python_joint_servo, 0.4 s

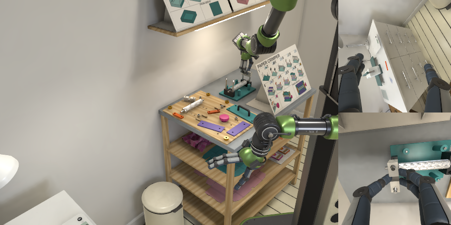R joints 89 25 55 -40 -60 -112, 26 -792 120, -5 0 -100, 79 61 -4, 12, tips 0 -14 145, 12 15 146, -12 15 146. L joints -5 -26 121 0 -85 0, 417 191 198, 76 -7 -65, -64 6 -76, 126, tips 0 75 145, 12 -74 147, -12 -74 147. Torso joints 837. Base. Camera 657 1027 996, -6 -85 -52, -99 10 -6
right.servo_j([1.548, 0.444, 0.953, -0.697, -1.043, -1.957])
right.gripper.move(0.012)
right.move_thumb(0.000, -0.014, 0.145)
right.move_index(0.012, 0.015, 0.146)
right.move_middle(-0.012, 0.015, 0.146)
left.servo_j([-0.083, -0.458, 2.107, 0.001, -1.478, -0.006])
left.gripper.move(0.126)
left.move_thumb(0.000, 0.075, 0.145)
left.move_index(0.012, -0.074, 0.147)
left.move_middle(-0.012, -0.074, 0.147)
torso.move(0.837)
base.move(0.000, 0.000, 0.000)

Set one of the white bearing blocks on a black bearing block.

right.servo_j([1.548, 0.503, 0.734, -0.769, -0.921, -1.826])
right.gripper.move(0.000)
right.move_thumb(0.000, 0.006, 0.135)
right.move_index(0.012, -0.005, 0.138)
right.move_middle(-0.012, 0.000, 0.139)
left.servo_j([-0.081, -0.458, 2.107, 0.001, -1.477, -0.007])
